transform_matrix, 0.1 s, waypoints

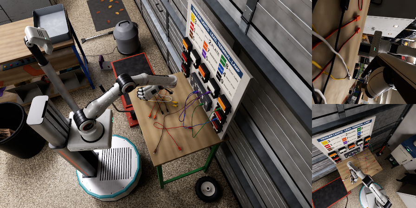R 394 347 73, -70 51 -49, -59 -80 1, 8, tips 21 46 176, 22 88 178, 9 62 105, -14 57 94, -30 55 84. Base. Camera 557 -707 1564, -2 53 -85, 100 -5 -5
matrix: 0.393 -0.594 -0.702 0.394 -0.297 -0.805 0.514 0.347 -0.870 0.006 -0.493 0.073; gripper: 0.008; thumb: 0.021 0.046 0.176; index: 0.022 0.088 0.178; middle: 0.009 0.062 0.105; ring: -0.014 0.057 0.094; little: -0.030 0.055 0.084
base: 0.000 0.000 0.000

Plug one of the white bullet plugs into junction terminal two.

matrix: 0.401 -0.604 -0.689 0.396 -0.305 -0.797 0.521 0.346 -0.864 0.001 -0.503 0.058; ring: -0.014 0.058 0.093
base: 0.000 0.001 0.000
